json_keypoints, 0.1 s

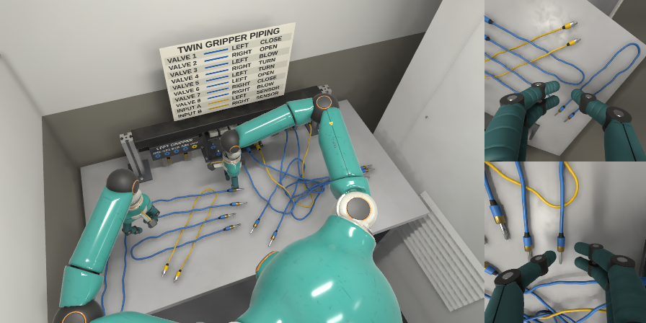R 488 -177 57, -1 0 -100, 86 -51 -1, 25, tips 0 -21 146, 12 20 147, -12 20 146. L 503 175 200, 0 0 -100, -1 100 0, 15, tips 0 17 146, 12 -16 146, -12 -15 147. Base. Camera 18 294 1128, 39 -43 -82, -72 -69 2
{"right": {"points": [489.4, -176.8, 177.3, 469.2, -165.7, 57.4, 507.5, -188.6, 57.1], "thumb": [0.0, -21.3, 145.8], "index": [11.5, 20.5, 146.6], "middle": [-11.5, 20.3, 146.4]}, "left": {"points": [502.5, 174.1, 320.2, 502.9, 192.2, 200.3, 503.1, 156.9, 200.1], "thumb": [0.0, 16.8, 145.8], "index": [11.5, -15.7, 146.3], "middle": [-11.5, -15.5, 146.5]}, "base": [0.0, 0.0, 0.000]}

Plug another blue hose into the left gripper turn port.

{"right": {"points": [485.2, -167.5, 162.3, 465.9, -154.2, 42.4, 502.5, -181.5, 42.2], "thumb": [0.0, -21.2, 145.7], "middle": [-11.5, 20.5, 146.4]}, "left": {"points": [502.4, 174.1, 320.7, 502.9, 192.0, 200.8, 503.0, 156.8, 200.7], "thumb": [0.0, 16.6, 145.3], "index": [11.5, -16.3, 146.7], "middle": [-11.5, -15.8, 146.3]}}
